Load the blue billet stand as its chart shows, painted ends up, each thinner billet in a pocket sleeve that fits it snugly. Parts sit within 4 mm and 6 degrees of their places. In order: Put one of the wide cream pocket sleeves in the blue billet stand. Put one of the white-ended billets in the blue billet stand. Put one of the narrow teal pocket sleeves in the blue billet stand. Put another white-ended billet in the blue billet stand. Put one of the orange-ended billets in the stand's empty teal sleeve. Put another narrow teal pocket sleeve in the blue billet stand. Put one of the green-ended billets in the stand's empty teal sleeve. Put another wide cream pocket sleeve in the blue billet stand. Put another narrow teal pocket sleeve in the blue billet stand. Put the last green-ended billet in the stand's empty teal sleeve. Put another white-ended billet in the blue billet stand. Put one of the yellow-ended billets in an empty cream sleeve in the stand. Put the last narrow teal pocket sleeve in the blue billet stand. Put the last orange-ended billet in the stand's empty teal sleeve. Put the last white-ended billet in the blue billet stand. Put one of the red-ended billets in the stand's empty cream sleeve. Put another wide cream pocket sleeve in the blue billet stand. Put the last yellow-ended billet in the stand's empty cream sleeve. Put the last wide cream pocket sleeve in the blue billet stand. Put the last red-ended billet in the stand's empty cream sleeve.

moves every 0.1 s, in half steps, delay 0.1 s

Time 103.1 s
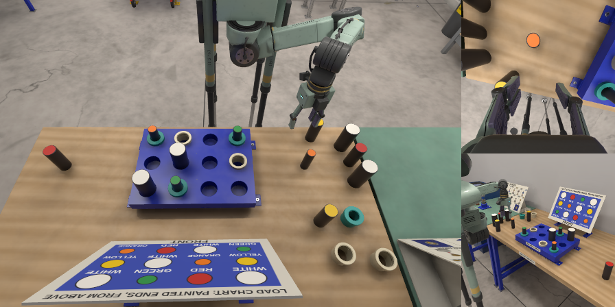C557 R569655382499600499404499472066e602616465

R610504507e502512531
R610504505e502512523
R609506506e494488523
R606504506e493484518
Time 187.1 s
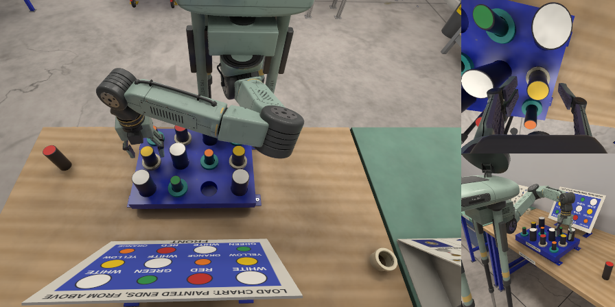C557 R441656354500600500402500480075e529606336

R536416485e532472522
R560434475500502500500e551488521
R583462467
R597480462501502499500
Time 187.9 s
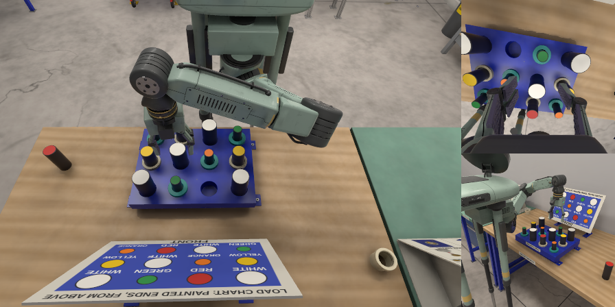C557 R471641341499600500402499482075e559611346

R604522461499502499500e589508569
R602524459500504500500e584502578
R602524459e572500578
R604524458500504497500e563512567
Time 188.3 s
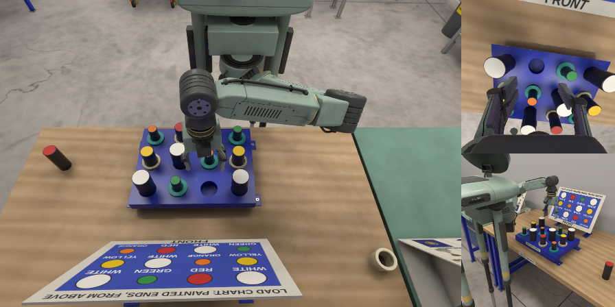C557 R492645333499600500401499484075e576612361

R601522461e551506567
R602524459499504499500e546506567
R601522461500504500500e539496568
R602522459e533504557
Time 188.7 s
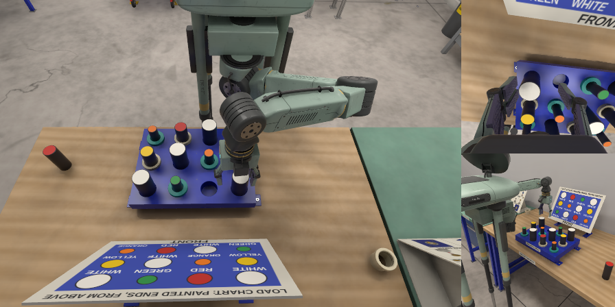C557 R513650324499600500401499487075e586614375

R601522458499502499500e528518543
R602522459499504499500e522512540
R601522461499504499500e516498540
R601522461499504499500e514502531
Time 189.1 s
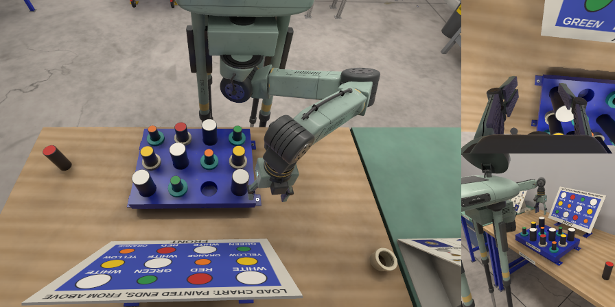C557 R535655316499600500401499490075e591616384

R601522458e512518519
R603524456499504499500e511526509
R604524458e508524503
R598522461499502499500e506520500
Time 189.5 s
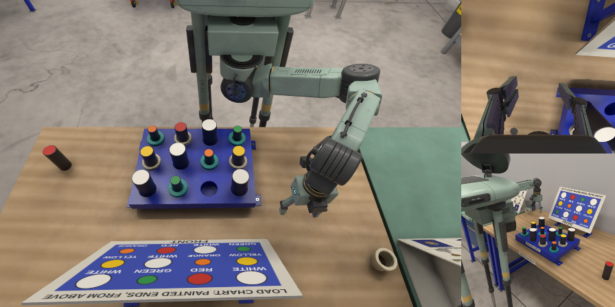C557 R556660307499600500400499493075e594620387

R600522459499502499500e503518494
R601522458499504499500e500518486
R600524459e499518484
R600522459500502497500e493512476
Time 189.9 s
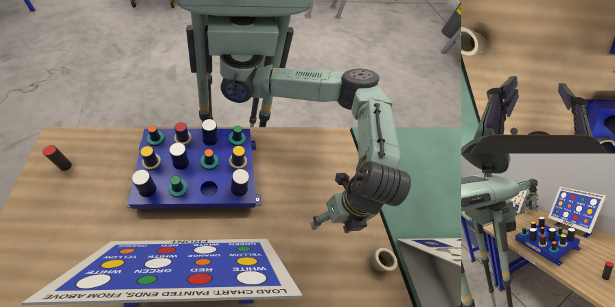C557 R577664299499600500400499495075e594624384

R598522458500502497500e491514470
R598522458499502499500e488512464
R601524458499502499500e482510456
R597522459e477510450
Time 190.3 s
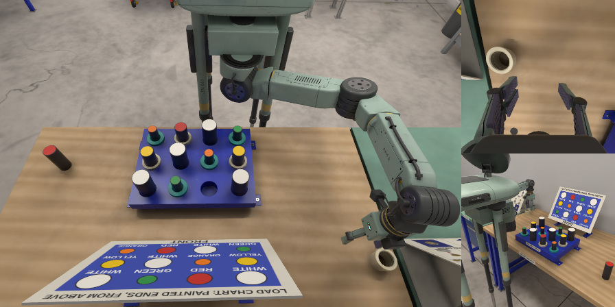C557 R598669290499600501400499496075e591627377

R583518462497502497500e475510449
R566514470e477506453
R537508481
hold
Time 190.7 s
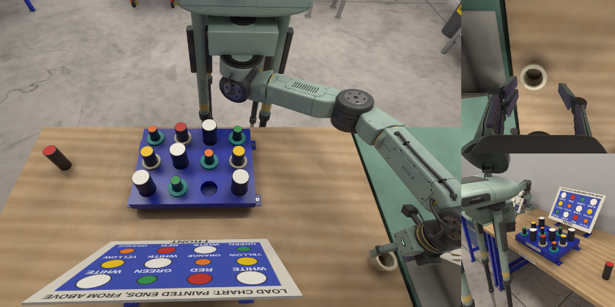C557 R614673284499600500400499497075e587628368

hold
hold
hold
hold
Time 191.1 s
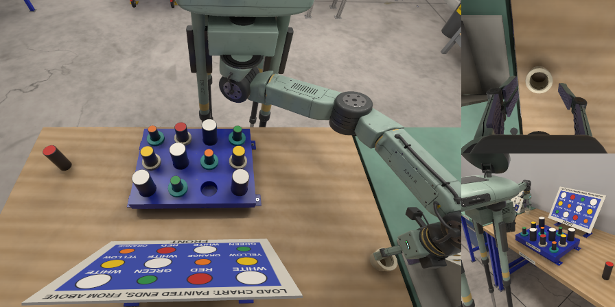C557 R614673283500600499400500497075e587628368

R499500499
R500500497
hold
R499500499
hold
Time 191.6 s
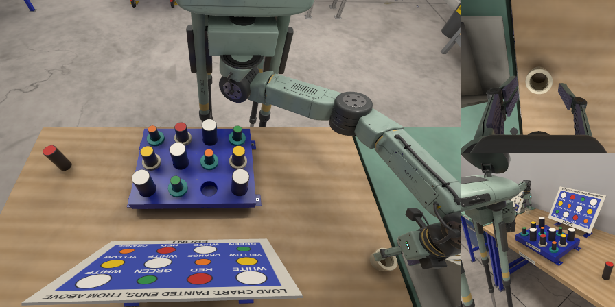C557 R614673283500600499400500497075e586628367

hold
R499518499
R497534500
R499540499
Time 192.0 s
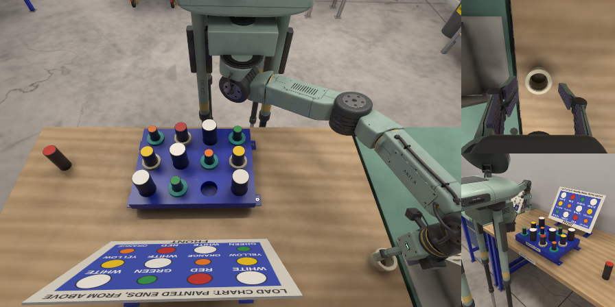C557 R614675283500600499400500497075e587630368

R499532499
R499518499
hold
hold
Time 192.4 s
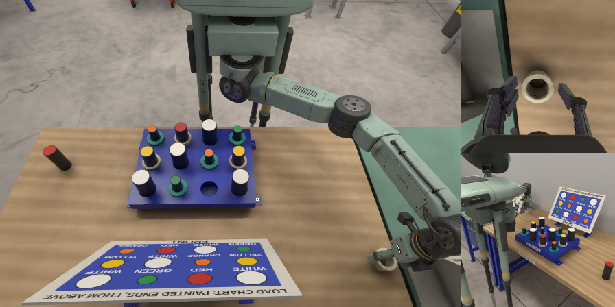C557 R614681282500600499400500497075e588633368

hold
hold
hold
R501500501
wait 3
R500500500500500500473
hold
hold
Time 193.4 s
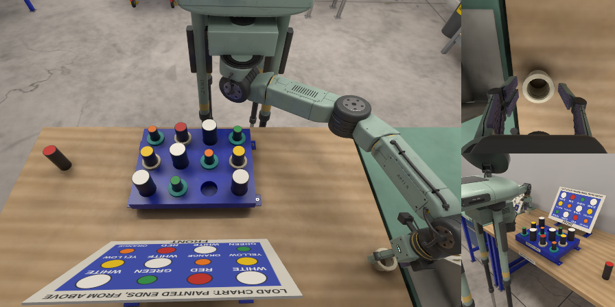C557 R614681283500600499400500497069e588633369

hold
hold
hold
hold
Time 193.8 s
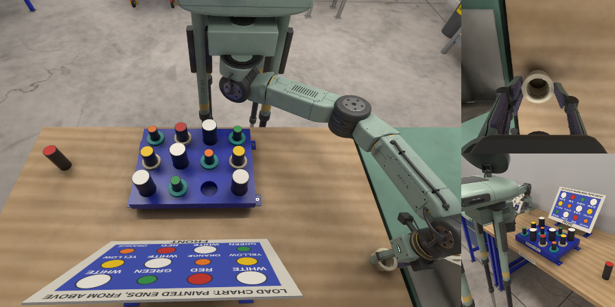C557 R614681283500600499400500497057e588633369

hold
hold
hold
R499486501
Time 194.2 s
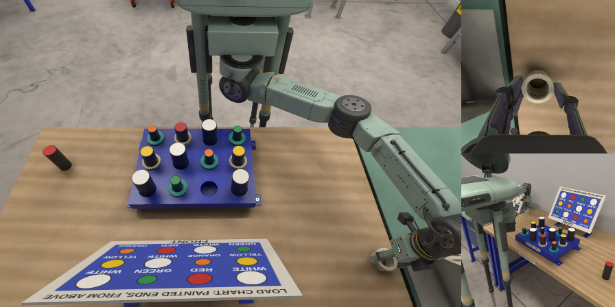C557 R614681283500600499400500497057e588633369

R497462500
R484438501
R463430505e497458508
R439432509
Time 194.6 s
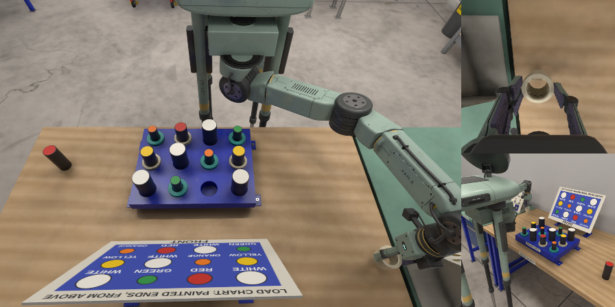C557 R611670283500600499400500497057e587627369

R418442513
R404454515
R398464518e507480521
R395470521e505482520
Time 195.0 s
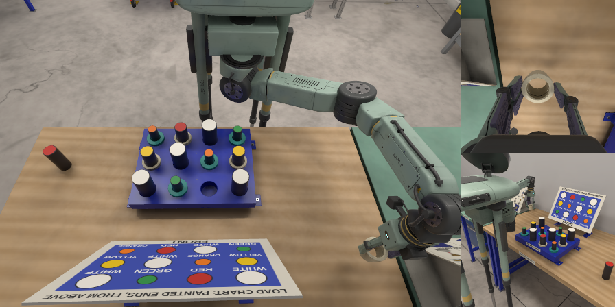C557 R592660286501600499400501497057e589622374

R395474524e503484514
R396476525e501486513
R396478528e498484507
R396478531e497484503
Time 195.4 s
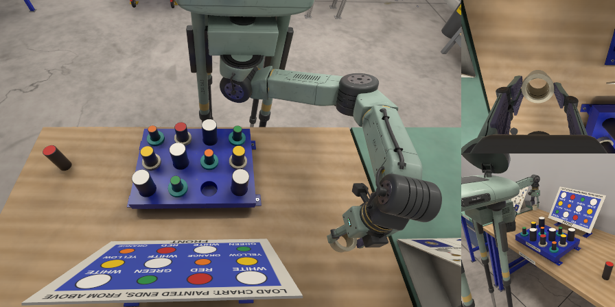C557 R571655292501600499400501497057e589618377

R395476532e494484500
R399478534e492482497
R398478535e490482493
R399478537e489480491
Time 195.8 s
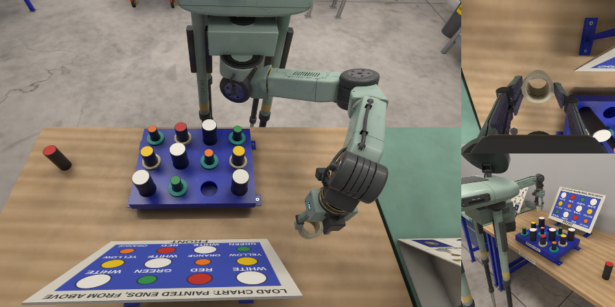C557 R550650299501600499400501497057e588614377

R402478539e486478488
R402478542e483478488
R399476545e480474486
R400476547e479474484
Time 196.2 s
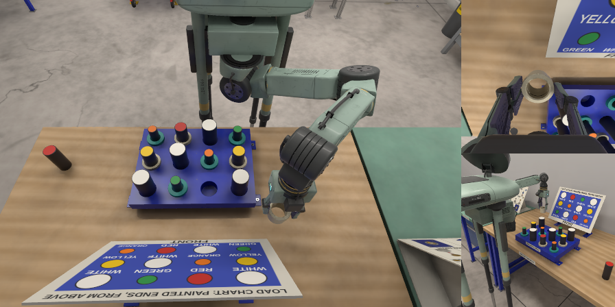C557 R530646308501600499400501497057e585609375

R404478548e476470484
R406480549e473470484
R406482552e471470481
R406490555e471478475
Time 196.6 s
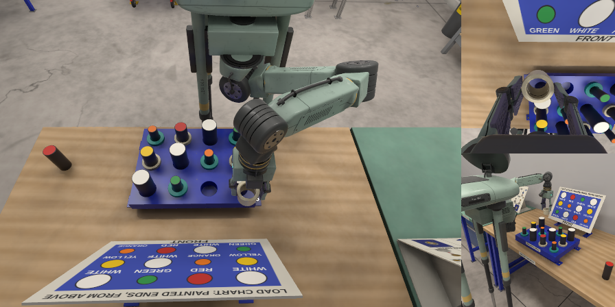C557 R510641318501600499400501497057e579603372

R409502555e474502459
R414520552e477514456
R430540546e481512466
R446562536e488510476
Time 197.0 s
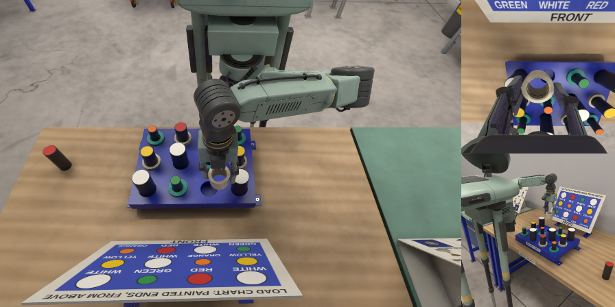C557 R493645329501600499400501497057e574603365

R466578522e498526477
R483580511e505552470
R496566504e506560472
R499542501
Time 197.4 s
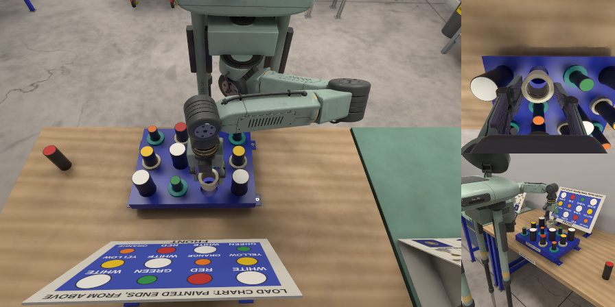C557 R489660332500600499400500497057e574611359

hold
hold
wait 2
R501502499
R500508497
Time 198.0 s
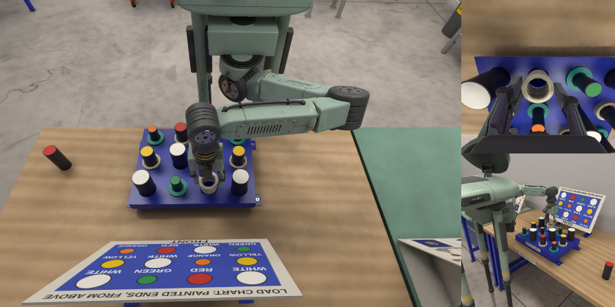C557 R489662332500600499400500497057e574613359

R500512497
R500512497
R500510497
R500510500
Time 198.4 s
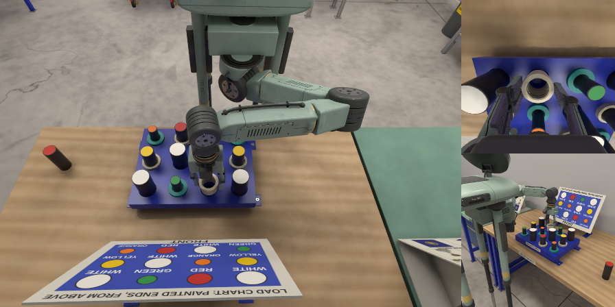C557 R489665332500600499400500497057e575614358

R500512500
R500512500
R500514500
R500512500
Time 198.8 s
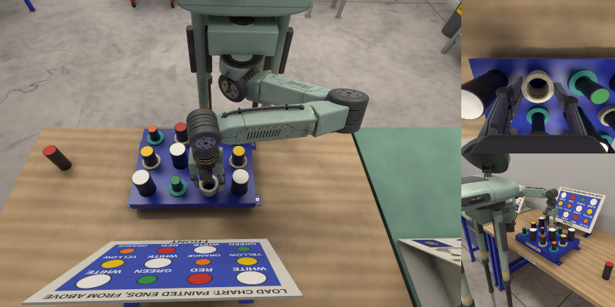C557 R489667332500600499400500497057e575616358

R500512500
R500512500
R501512501
R501512501
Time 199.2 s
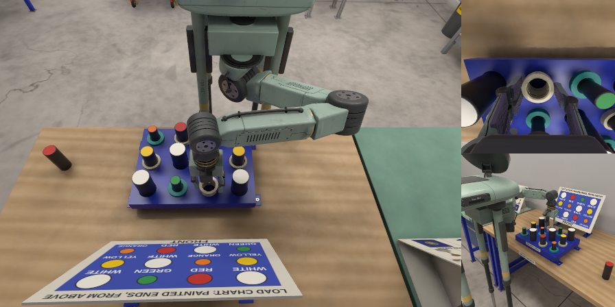C557 R489670332500600499400500497057e575617357

R500510500
R501510499
R501512499
R500510500
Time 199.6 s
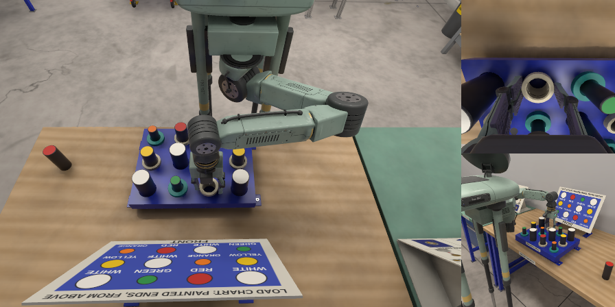C557 R489672332500600499400500497057e575618357

R500508500
hold
hold
R500502500500500500515
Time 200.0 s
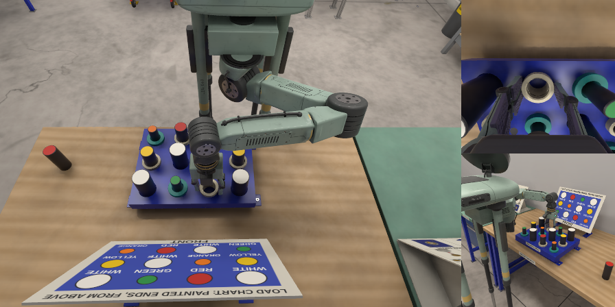C557 R489673332500600499400500497057e575618357

R500500500500500500514
hold
R500492500
R500474500
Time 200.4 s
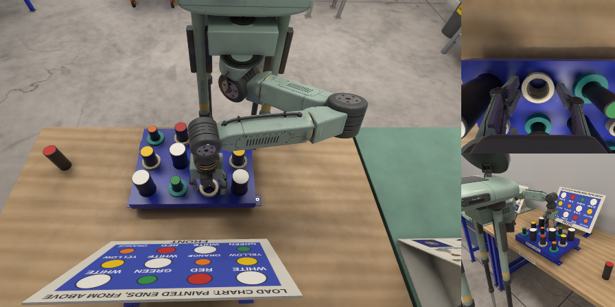C557 R489673332500600499400500497071e575618357

R499450501e494474506
R490426501e483460503
R476414504e473454495
R453420509e455450482
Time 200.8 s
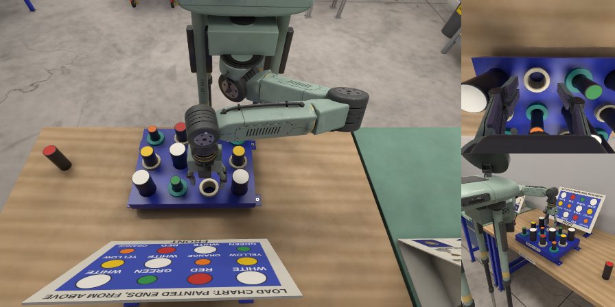C557 R486659332500600499400500497071e572611357

R432434513e440450472
R413454517e423472449
R401470518e412492438
R395488521e405496439
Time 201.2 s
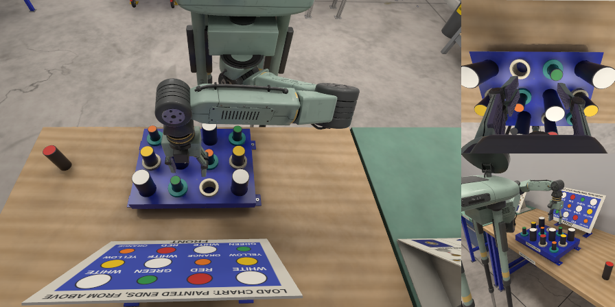C557 R470648335500600499400500497071e558605349

R394498522e399508439
R394504522e399508448
R394508520e402498462
R394508520e399490473
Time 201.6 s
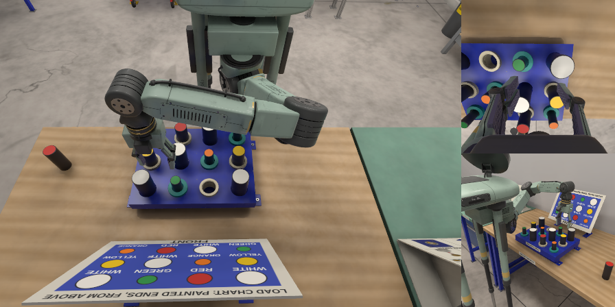C557 R448649340501600500400500497071e537605338

R394506522e393514467
R395508521e393520473
R395510518e394510486
R394508520e398498498
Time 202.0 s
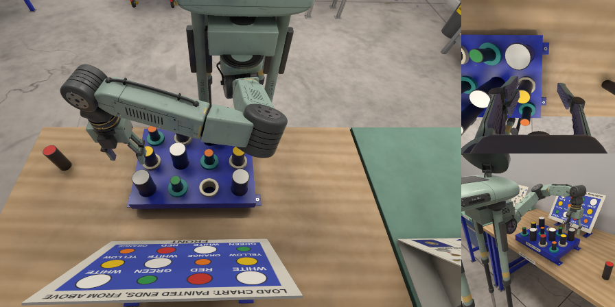C557 R426650344501600500400501497071e514607334

R395508521e399498506
R395508521e399500511
R394508520e399502517
R396508520e399504522
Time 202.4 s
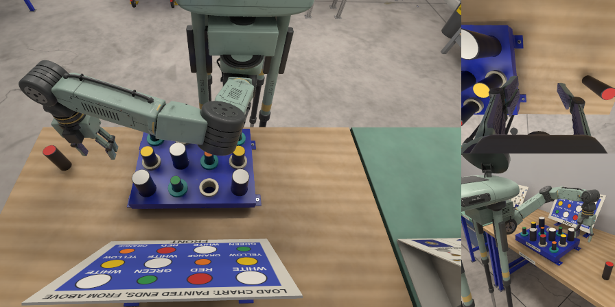C557 R404652349501600500400501497071e492607336

R394508520e399508528
R394508520e398512535
R394508520e399514542
R395508518e402514551
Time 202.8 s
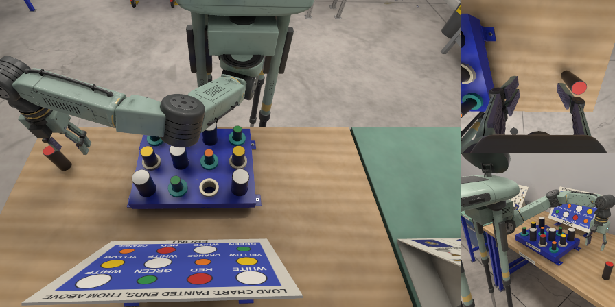C557 R383654353501600500400501497071e470609343

R395508518e403516558
R412506516e417516555
R431504512e437512550
R460502505
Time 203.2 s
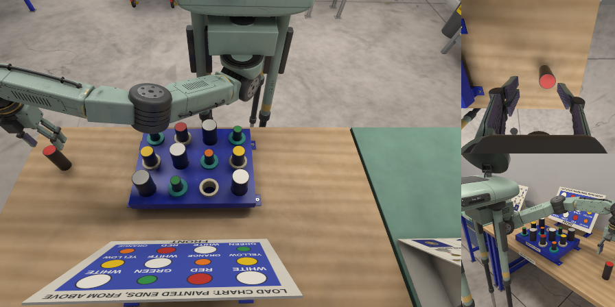C557 R364655358501600500400501497071e452612356

hold
hold
hold
hold
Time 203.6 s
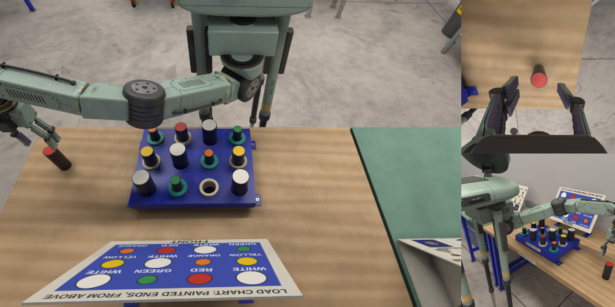C557 R363655358500600499400500497071e451613357

hold
R497520500500500500485
R496544501
R497566500
R499566499
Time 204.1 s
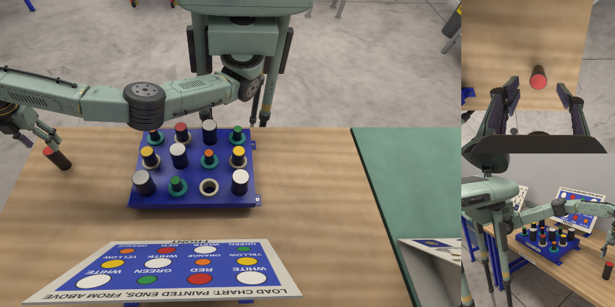C557 R362661358500600499400500497062e451616355

R501556499
R500538500e503512492
R500520500
R500506500
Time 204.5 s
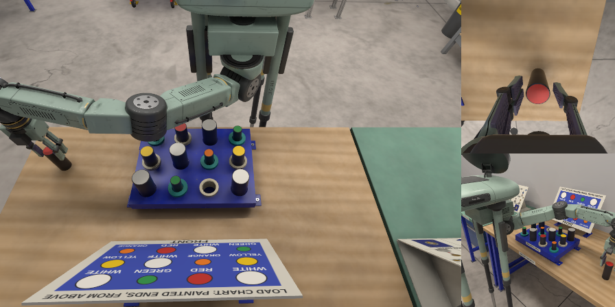C557 R362671357500600499400500497056e452620353

hold
R500500500
R500500500500500500473
hold
hold
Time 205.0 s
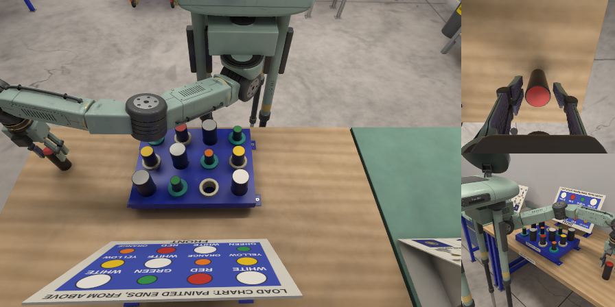C557 R362671357500600499400500497054e452620352

hold
hold
hold
hold
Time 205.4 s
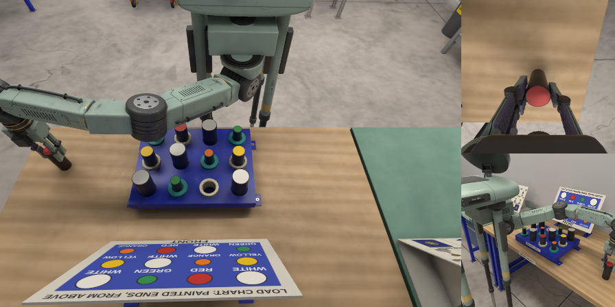C557 R362671357500600499400500497039e452620352

hold
R500496500
R500472500
R500440500
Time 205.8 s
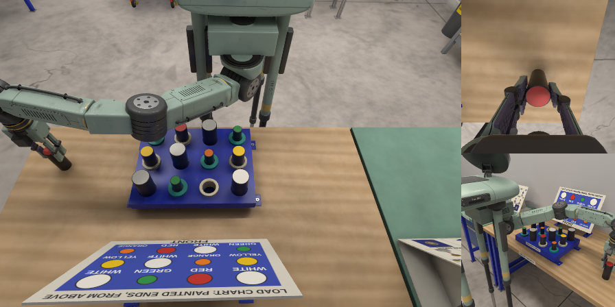C557 R362671357500600499400500497039e452620353

R506402503
R517382503e510446519
R538386502e528442503
R562402501500500500500e554446484
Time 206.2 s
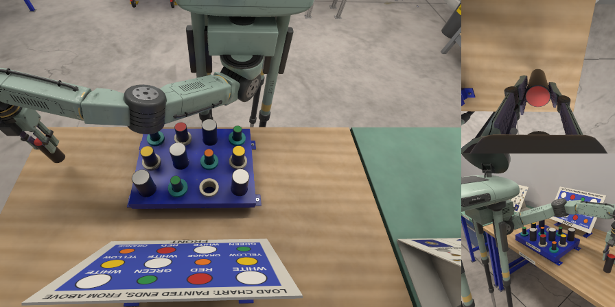C557 R364653358500600499400500497039e454610355

R586426503e577454464
R600442503e591460456
R607460502e598468455
R615470498e604474458
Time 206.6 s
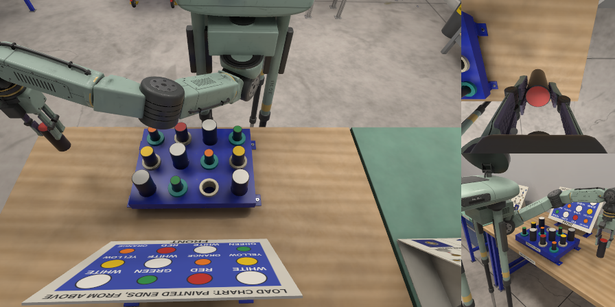C557 R382640358499600499400499497039e472602346

R613480493e607482463
R615484492e611488468
R616484490e611492473
R613484488e606496480
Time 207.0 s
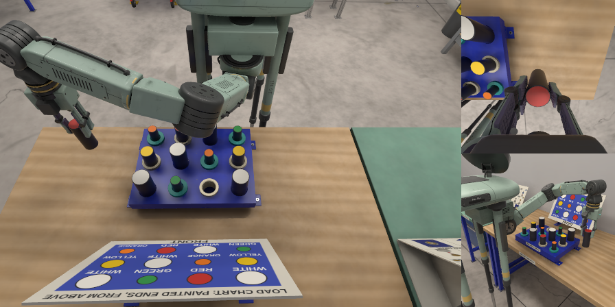C557 R405636356499600499400499497039e494599339

R615486483e611500485
R615486481e610506490
R612486478e609512495
R611486476e606516500
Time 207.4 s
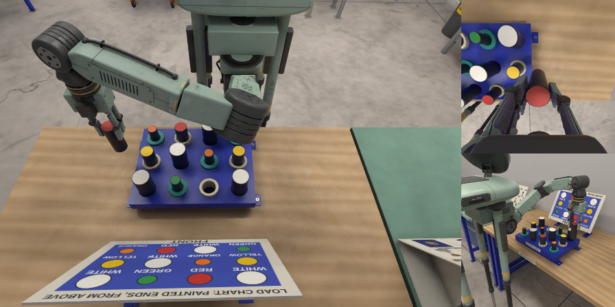C557 R428634353499600499400499497039e516600337

R615484472e607520505
R614484471e605524510
R612486466e600528514
R608488465e599526521
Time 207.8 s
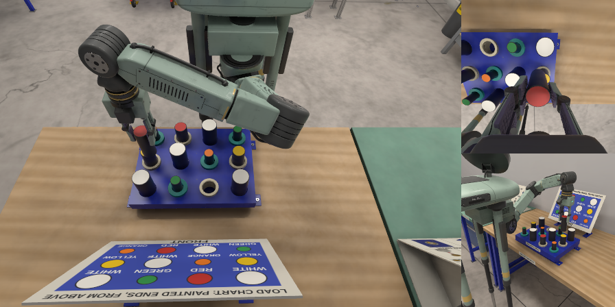C557 R451632347500600499400500497039e538605339

R607492461e603510540
R608500459e602508548
R604514458e601506558
R595530460e592504564
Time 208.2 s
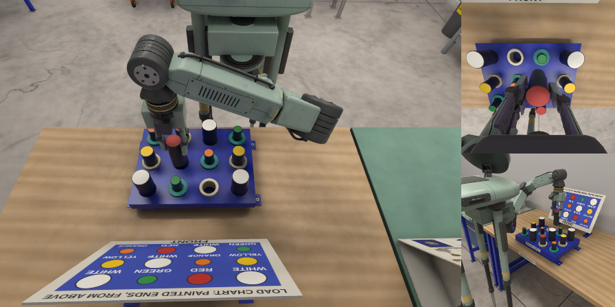C557 R473633339500600499400500497039e558608347

R578552466e578510558
R557562475e556526535
R530560485e535534513
R513548493e517528503
